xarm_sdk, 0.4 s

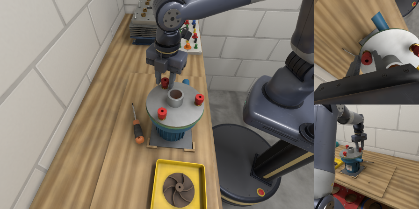R 454 343 211, 1 1 -100, -100 -8 -1, 35. Base. Camera 262 693 596, 33 -52 -78, -85 -53 0
arm.set_servo_cartesian([454.3, 342.8, 211.1, -179.6, 0.3, -85.1])
arm.set_gripper_position(271)
base.move(0.0, 0.0, 0.0)

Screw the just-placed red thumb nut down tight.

arm.set_servo_cartesian([453.9, 343.5, 210.4, -179.6, -0.4, -31.5])
